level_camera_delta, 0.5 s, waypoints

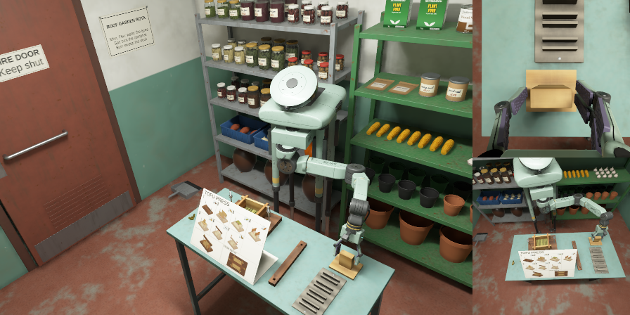R 371 1236 1081, -20 96 -22, -74 0 67, 84. Base. Camera 2105, -5 53 85, 100 10 0

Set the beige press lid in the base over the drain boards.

R500500500500500500460 B500500500
